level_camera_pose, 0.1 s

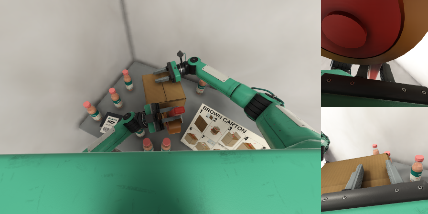R -23 547 516, -96 18 -20, -20 0 98, 50. L 60 443 239, 88 -48 -3, -21 -44 87, 23. Base. Head -1 59. Camera 863, 0 86 51, 100 0 0
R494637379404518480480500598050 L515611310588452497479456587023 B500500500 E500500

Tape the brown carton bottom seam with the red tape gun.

R495640379404521481480499598051 L515609311588452495479452585000
